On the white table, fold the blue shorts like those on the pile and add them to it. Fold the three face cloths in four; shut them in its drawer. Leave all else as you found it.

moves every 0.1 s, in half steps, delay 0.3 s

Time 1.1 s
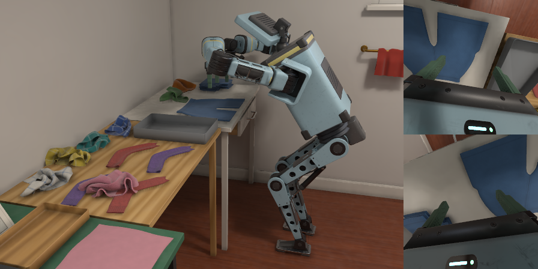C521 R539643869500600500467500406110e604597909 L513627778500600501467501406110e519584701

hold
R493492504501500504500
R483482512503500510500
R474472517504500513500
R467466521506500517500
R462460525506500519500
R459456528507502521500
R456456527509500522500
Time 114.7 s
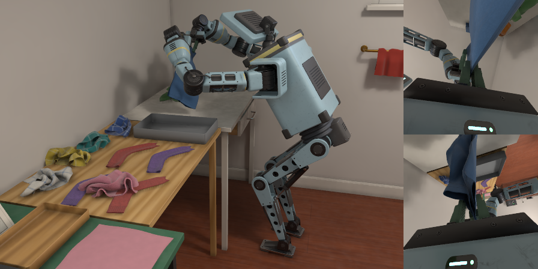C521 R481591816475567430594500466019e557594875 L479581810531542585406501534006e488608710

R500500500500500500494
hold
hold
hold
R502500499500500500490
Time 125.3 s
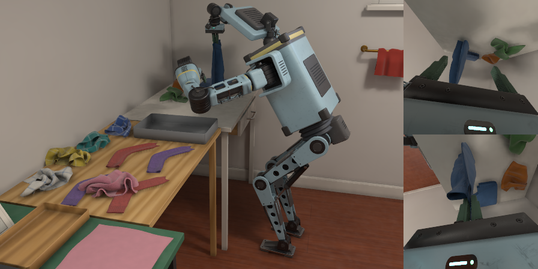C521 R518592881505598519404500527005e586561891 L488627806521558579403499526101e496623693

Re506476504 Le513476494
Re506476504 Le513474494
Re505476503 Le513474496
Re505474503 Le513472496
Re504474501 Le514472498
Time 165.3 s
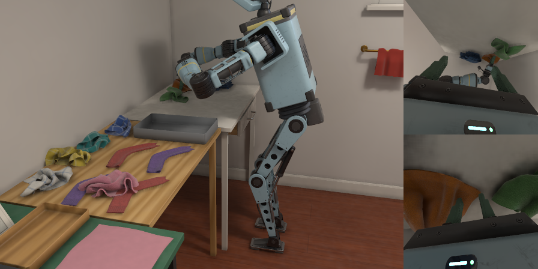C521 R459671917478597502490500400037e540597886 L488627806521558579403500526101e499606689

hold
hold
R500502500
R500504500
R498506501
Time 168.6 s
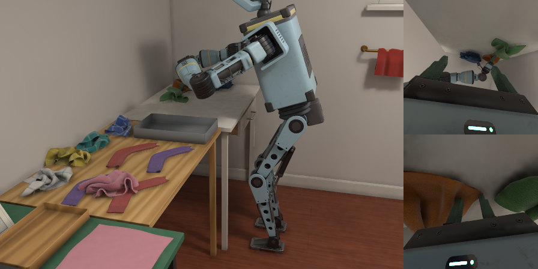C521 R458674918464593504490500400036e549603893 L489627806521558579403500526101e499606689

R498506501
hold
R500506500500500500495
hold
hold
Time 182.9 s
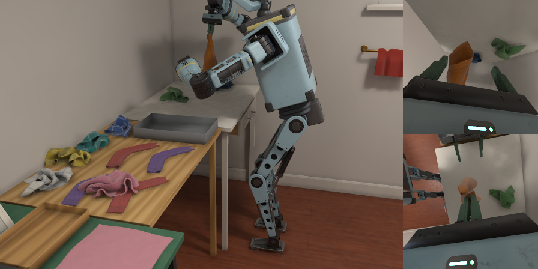C521 R508575849483590461403492523004e567565914 L489627806521558579403500526101e499606689

hold
hold
hold
hold
hold
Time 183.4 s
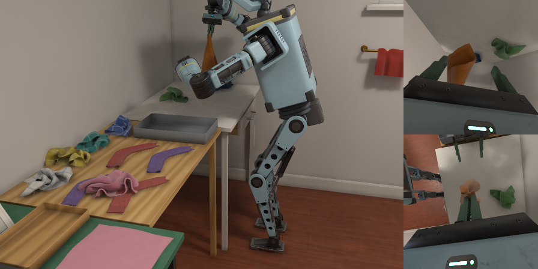C521 R508575849483590461403492523004e567565914 L489627806521558579403500526101e499606689

hold
hold
hold
hold
hold
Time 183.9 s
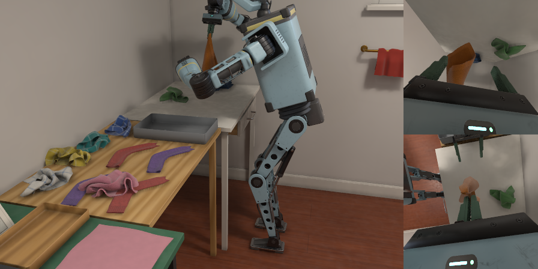C521 R508575850483590461403492523004e567565914 L489627806521558579403500526101e499606689

hold
hold
hold
hold
hold
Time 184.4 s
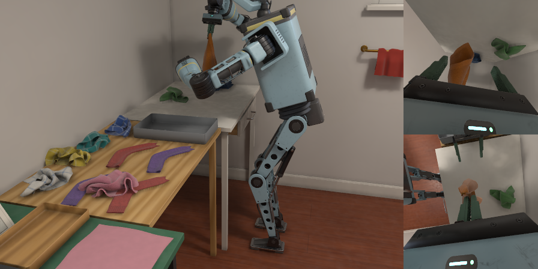C521 R508575850483590461403492523004e567565914 L489627806521558579403500526101e499606689

hold
hold
hold
hold
hold
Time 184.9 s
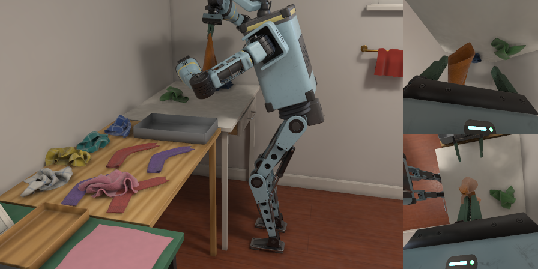C521 R508575850483590461403492523004e567565914 L489627806521558579403500526101e499606689

hold
hold
hold
hold
hold
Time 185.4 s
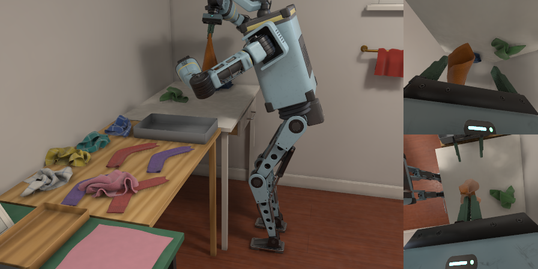C521 R508575850483590461403492523004e567565914 L489627806521558579403500526101e499606689

hold
hold
hold
hold
hold
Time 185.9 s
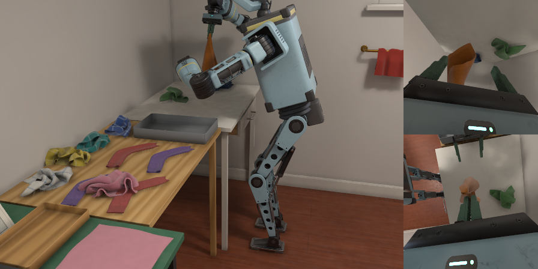C521 R508575850483590461403492523004e567565914 L489627806521558579403500526101e499606689

hold
hold
hold
hold
hold
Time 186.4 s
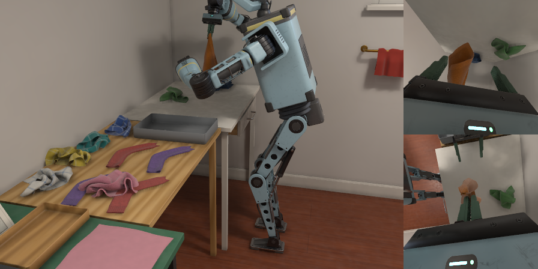C521 R508575850483590461403492523004e567565914 L489627806521558579403500526101e499606689

hold
hold
hold
hold
hold
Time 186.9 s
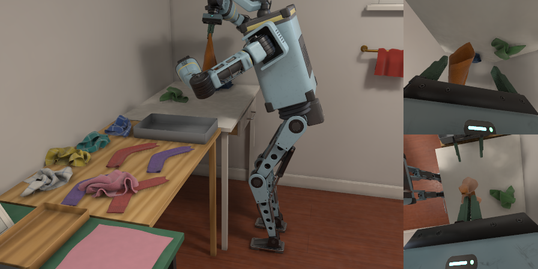C521 R508575850483590461403492523004e567565914 L489627806521558579403500526101e499606689

hold
hold
hold
hold
hold
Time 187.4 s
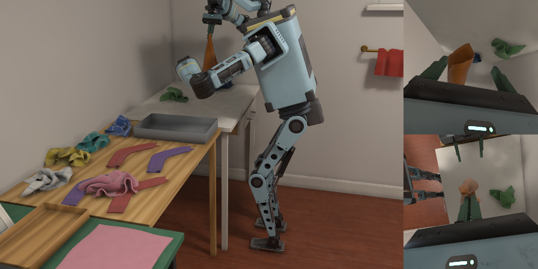C521 R508575850483590461403492523004e567565914 L489627806521558579403500526101e499606689

hold
hold
hold
hold
hold
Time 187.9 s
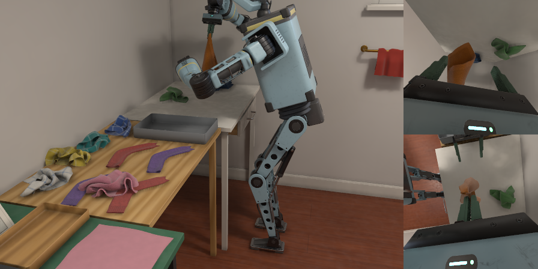C521 R508575850483590461403492523004e567565914 L489627806521558579403500526101e499606689

hold
hold
hold
hold
hold
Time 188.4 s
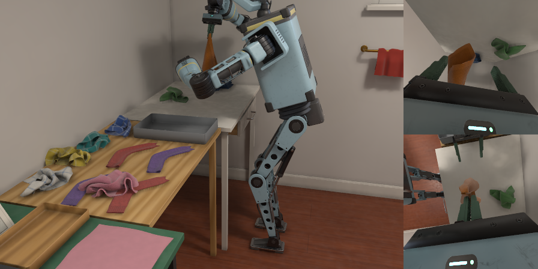C521 R508575850483590461403492523004e567565914 L489627806521558579403500526101e499606689

hold
hold
hold
hold
hold
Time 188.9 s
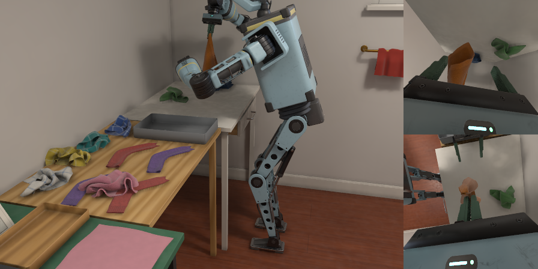C521 R508575850483590461403492523004e567565914 L489627806521558579403500526101e499606689

hold
hold
R500498500502498499500 L499500498502500499497
R500498500506492500500 L501500496504500499495
R499500498509488501500 L500500494504500499500
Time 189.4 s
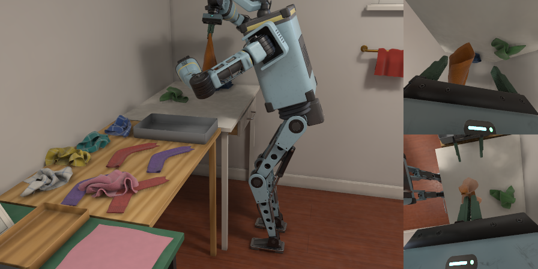C521 R508575850483590461403492523004e567565914 L489627806521558579403500526101e499606689

R499500498509488503500 L500500494504500499500
R502500499509488503500 L501500496506502498500
R502500499509486503500 L501500496506502498495
R500500500511484503500 L500500494506500498500
R500500500511484503500 L500500494506500498500
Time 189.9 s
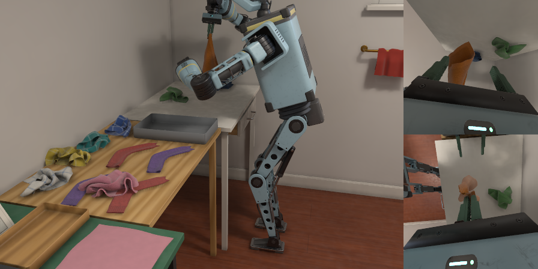C521 R508575849485593466401489512004e564564913 L489627805522554581404500526096e500607687

R502498499511484503500e496480495 L500500494506500498500
R502498499514484504500e501472497 L500500494506500498495
R500498500514482504500 L500500494506502498500
R500502500513482502500 L502502493508502498496
R500498500512482505500e496478493 L498498494508500499500
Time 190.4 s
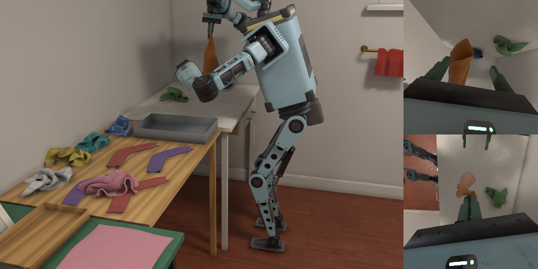C521 R509574849487596475401485496004e562559911 L489627803523549584404500526086e503609685

R502500499514480504500e503472497 L500500494506500498497
R502498499514480504500 L500500494506502498500
R501498497514480504500e498478494 L500500494508502498497
R500502500514480504500 L500502494508500498500
R500498500515480506500e501480496 L499500496508500498497
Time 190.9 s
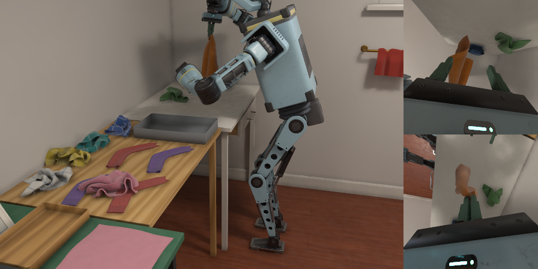C521 R509574849487598485404484476004e561555910 L489627801525544587404500528079e505611683

R500498500516480503500e502470493 L501498496508502498500
R500500500516480503500e504470494 L501500496508502498497
R500500500514480504500 L498500494508500498500
R499500498512478505500 L499502496508500498497
R499500498513478506500 L499500496508500498500
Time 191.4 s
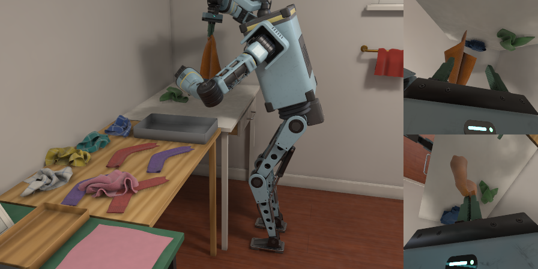C521 R509574849485599496411485456004e561548908 L488627800527537589404500529070e508614681

R499500498513478506500 L499498496510500497500
R499498498510478505500e501490497 L499500496510500497500
R499498498508478506500 L499500496510500497496
R499500498508478506500e506490500 L499500496510500497500
R499500498510478505500 L499500496508500498500
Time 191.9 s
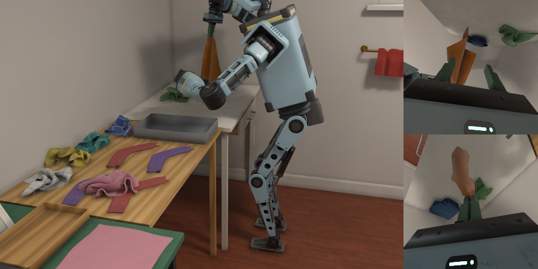C521 R509574849480598504423487438004e560546907 L488627798527529592404500529067e511617680

R499500498510478505500 L499500496508500498500
R499500498510478505500 L499500496510500499495
R499500498508478506500 L501500496510500497500
R499500498508480506500 L499498496508500498500
R499500498508480506500 L499500498508500498500
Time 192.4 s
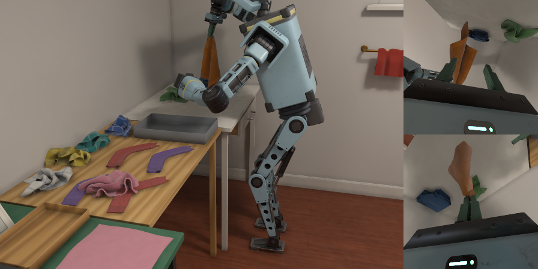C521 R508574848474596508438490422004e561545907 L488627797528520594404500529058e514621680

R499500498508480506500 L499500498508500498497
R499500498508482506500 L499502498508500498500
R499500498508482504500 L499500498508500498500
R499500498508482504500 L499500498508500498500
R499500496508484504500 L499500498506500498496
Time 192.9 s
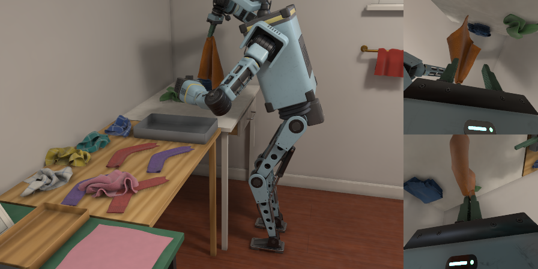C521 R508574848467594510454493411004e561545907 L487627796528512595404500529055e516624681

R499500496508484504500 L499500498506500498500
R499500498508486504500 L499500498506500498500
R499500498506486504500 L499500498506500498500
R499500498505488503500 L499500498506500498500
R500500500503492501500 L500500500
